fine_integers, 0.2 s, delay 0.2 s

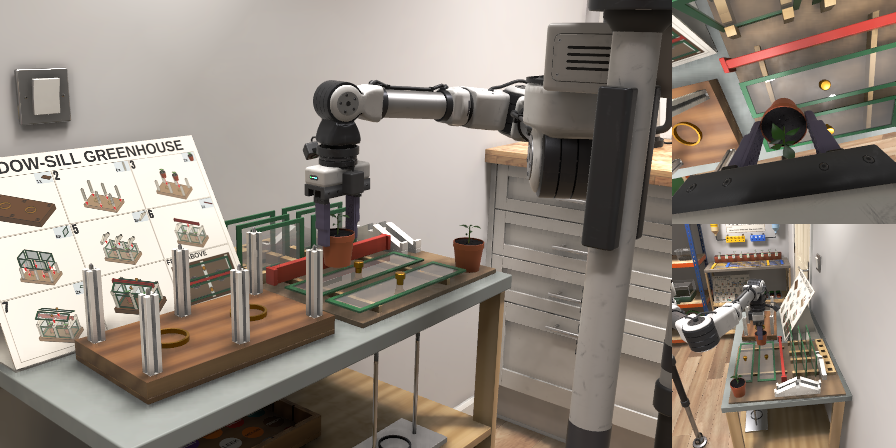R 624 40 113, 0 -1 -100, -2 -100 1, 57. Base. Camera -202 957 446, 65 -72 -25, -74 -67 1
62423,3972,11314,31304,-351,4,5684,0,0,0

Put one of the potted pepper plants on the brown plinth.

62332,14983,11110,31386,-483,-30,4685,-8,-6,1
